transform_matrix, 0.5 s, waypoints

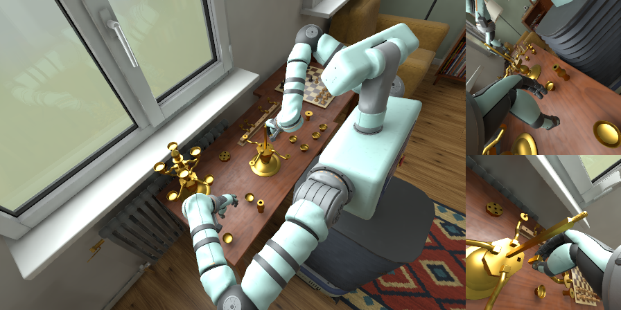R 395 -28 178, 0 -8 -100, 94 -35 3, 7, tips 13 28 104, 19 47 105, 6 48 105. L 342 334 122, -1 0 -100, 1 100 0, 48, tips 12 -9 104, 20 -70 105, 6 -69 105. Base. Camera 37 536 909, 46 -41 -79, -76 -64 -11
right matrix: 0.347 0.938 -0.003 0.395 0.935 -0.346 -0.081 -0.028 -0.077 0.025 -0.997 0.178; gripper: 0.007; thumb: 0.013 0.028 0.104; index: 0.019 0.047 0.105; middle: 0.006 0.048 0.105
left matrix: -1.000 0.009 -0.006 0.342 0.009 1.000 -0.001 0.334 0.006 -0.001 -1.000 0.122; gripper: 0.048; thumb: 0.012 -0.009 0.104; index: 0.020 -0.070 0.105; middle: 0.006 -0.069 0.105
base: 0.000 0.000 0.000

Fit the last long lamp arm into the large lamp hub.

right matrix: 0.073 0.997 0.017 0.402 0.994 -0.071 -0.079 -0.017 -0.078 0.022 -0.997 0.158; gripper: 0.000; thumb: 0.015 0.048 0.096; index: 0.018 0.037 0.101; middle: 0.005 0.038 0.100
left matrix: -1.000 0.009 -0.006 0.342 0.009 1.000 -0.001 0.335 0.006 -0.001 -1.000 0.122; index: 0.020 -0.069 0.105
